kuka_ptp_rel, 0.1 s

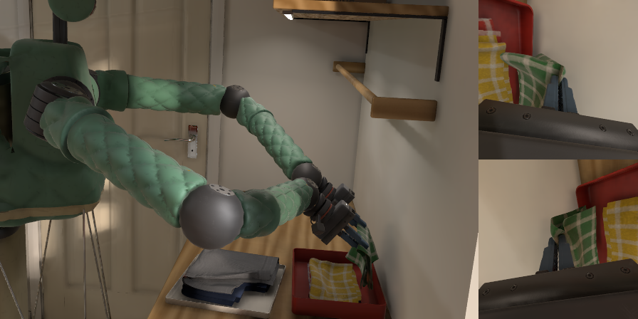R joints 70 56 -87 112 20 -76 0, 849 -339 975, 74 -29 -60, -56 21 -80, 5. L joints 87 13 -107 90 30 -53 -5, 908 -187 976, 74 -28 -60, 56 -22 80, 4. Torso joints 752. Base. Camera 250 -1641 1529, 19 95 -23, 98 -18 5

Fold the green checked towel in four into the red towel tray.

R: PTP_REL {A1 -0.33, A2 -0.03, A3 -0.02, A4 -0.14, A5 -1.25, A6 0.19, A7 0.69}
R: GRIP(6.2)
L: PTP_REL {A1 -0.16, A2 -0.05, A3 -0.01, A4 -0.27, A5 -0.73, A6 0.37, A7 0.31}
L: GRIP(6.0)
